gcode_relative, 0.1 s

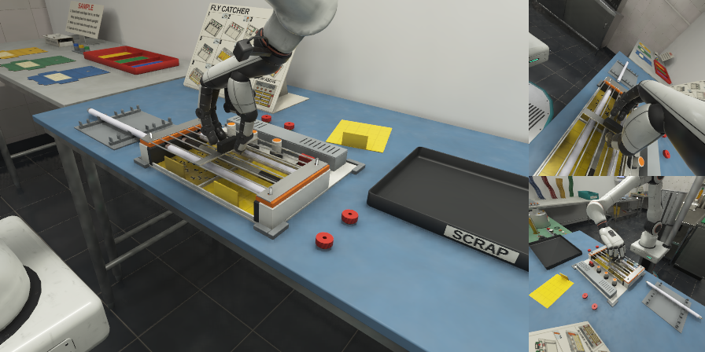R 523 -3 84, -1 4 -100, 0 100 4, 40, tips 21 36 176, 33 97 178, 9 97 178, -14 57 94, -30 55 84. Base. Camera 69 -472 380, 67 55 -50, 64 -77 1

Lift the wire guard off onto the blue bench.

G91 G1 X0.1 Y-0.9 Z1.3 A0.0 B0.0 C0.0 S35.0
M100 (thumb) -0.2 3.1 0.0
M100 (index) -0.8 -4.7 0.0
M100 (middle) 0.0 -4.0 0.0
